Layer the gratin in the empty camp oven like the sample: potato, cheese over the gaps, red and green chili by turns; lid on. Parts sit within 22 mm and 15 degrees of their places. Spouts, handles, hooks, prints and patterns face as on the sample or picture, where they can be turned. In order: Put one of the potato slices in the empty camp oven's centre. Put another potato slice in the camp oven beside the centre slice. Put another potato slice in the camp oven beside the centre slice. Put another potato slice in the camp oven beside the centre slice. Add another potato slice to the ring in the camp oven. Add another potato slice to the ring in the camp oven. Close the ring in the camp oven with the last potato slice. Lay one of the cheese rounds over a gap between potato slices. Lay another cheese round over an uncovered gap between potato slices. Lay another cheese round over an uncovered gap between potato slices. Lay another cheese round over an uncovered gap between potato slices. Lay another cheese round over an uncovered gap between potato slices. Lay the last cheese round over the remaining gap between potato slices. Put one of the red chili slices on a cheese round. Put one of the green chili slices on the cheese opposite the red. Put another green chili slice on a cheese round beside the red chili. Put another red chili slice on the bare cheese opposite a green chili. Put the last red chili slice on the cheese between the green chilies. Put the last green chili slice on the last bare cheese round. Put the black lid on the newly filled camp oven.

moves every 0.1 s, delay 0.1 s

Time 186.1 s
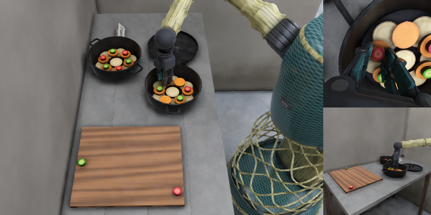C551 R505783524500600500557500418034e555713634

hold
hold
R500493500
R500482500
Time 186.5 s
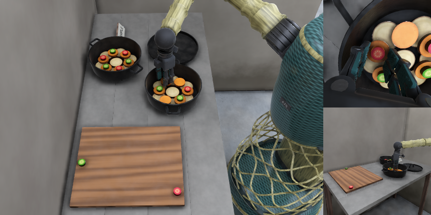C551 R505782524500600500557500418040e555713634

R500470494
R501460485e491483491
R502463471500499500500
R503478457500498499500
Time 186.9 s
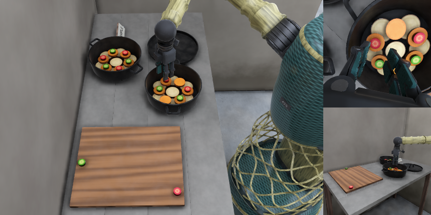C551 R506767518500600500557500418040e551706630

R503490446500497499500
R503497443500497500500
R504499443e466464450
R504500443499498500500e468470449
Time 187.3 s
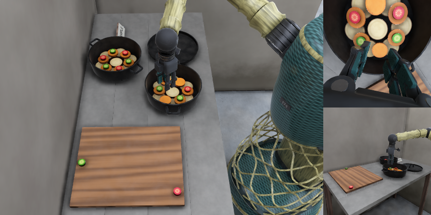C551 R508765495500600501560501420040e536686609

R504500443499497500500e470474447
R503500443499497500500e472477446
R504500443499497500500e475480445
R504500443e477484443
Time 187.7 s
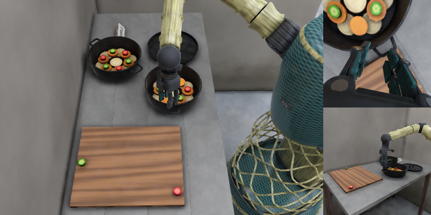C551 R509765470500600501563501423040e524675585

R504502443499498500500e480487444
R503504443499497500500e481490443
R503508444499497500500e483494443
R503510444499498500500e485498443
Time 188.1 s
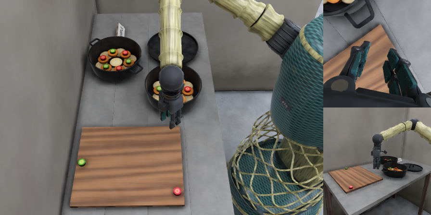C551 R511766446501600501566500425040e516671559

R503512445499498501500e487501443
R503513445499497501500e488504445
R503514445499497500500e490506445
R503514447499498500500e493508446
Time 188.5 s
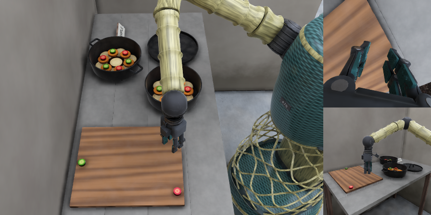C551 R513772422500600501569500428040e511672534

R503513449499498500500e495509450
R503512453499498501500e497510454
R502511459499498501500e499510460
R501509464e500509465
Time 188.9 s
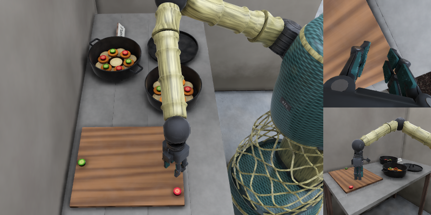C551 R515777400500600501571500430040e510676513

R501508469499499500500e500509470
R501507474e501507475
R501506480499499501500e501506481
R501504485
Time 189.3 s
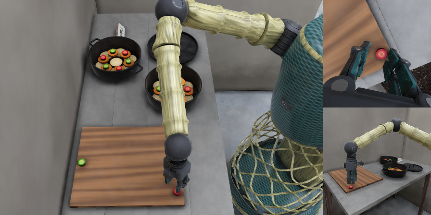C551 R516780389500600500572500431040e510679502

R500502490
R500501496500500500500
hold
hold
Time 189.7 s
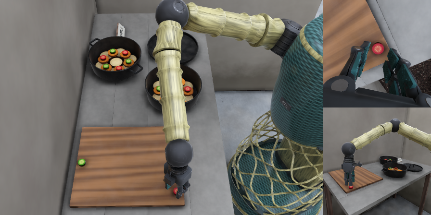C551 R516781387500600500572500431040e511679499

hold
R500506499500500500507
R500512499
R500515500
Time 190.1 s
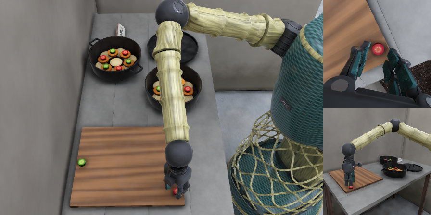C551 R516783387500600500572500431048e510680498

R500513500e497509499
R500510500
R500508500
hold
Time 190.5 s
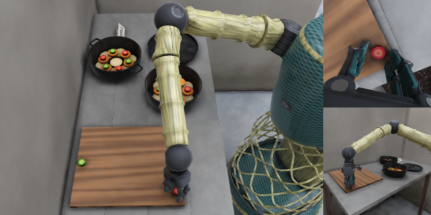C551 R516788387500600500572500431047e510683498

R501501500
hold
hold
R500500500500499500481
hold
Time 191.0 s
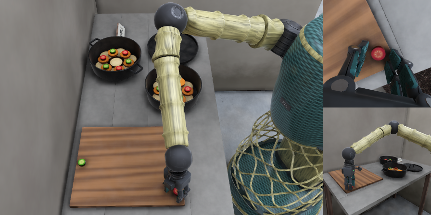C551 R516788387500600500572500431047e510683498

hold
hold
R500498500
R500488500
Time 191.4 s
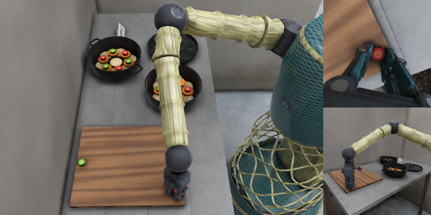C551 R516788387500600500573500431028e510683498

R500478501
R501473505e502488511
R501476508
R500487506
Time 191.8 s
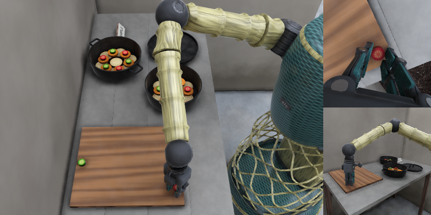C551 R516778389500600500573500431028e511678502

R500496502
hold
hold
hold
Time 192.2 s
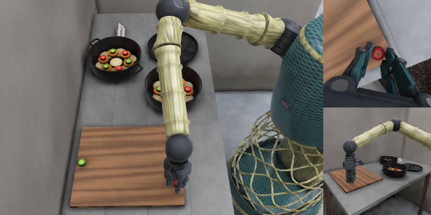C551 R516777390500600500573500431028e511678502

hold
R499498509
R498495522
R497491536500498500500e497494537
